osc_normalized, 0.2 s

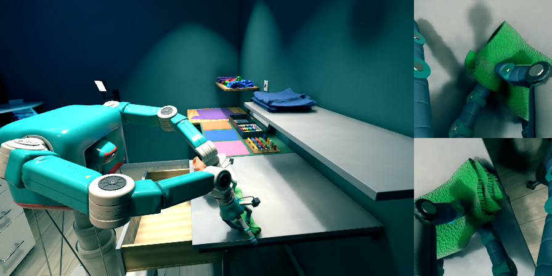R 657 -205 772, 37 8 -93, -82 -43 -37, 10, tips 0 -26 123, 79 0 121, 0 -2 122, -79 0 120. L 621 0 770, 38 6 -92, 92 -11 37, 6, tips 0 24 122, 81 0 120, 0 5 121, -77 0 121. Base. Camera 580 -791 1298, -4 94 -33, 100 3 -3

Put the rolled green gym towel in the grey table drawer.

[0.000, 0.000, 0.000, 0.000, 0.000, 0.000, 1.00, 0.000, 0.000, 0.000, -0.006, 0.000, 0.002, 0.000, 0.000, 0.000, 0.011, 0.000, 0.002, 0.000, 0.000, 0.000, 0.000, 0.000, 0.000, 1.00, 0.000, 0.000, 0.000, 0.000, 0.000, 0.000, 0.000, 0.000, 0.000, 0.000, 0.000, 0.000, 0.000, 0.000, 0.000]
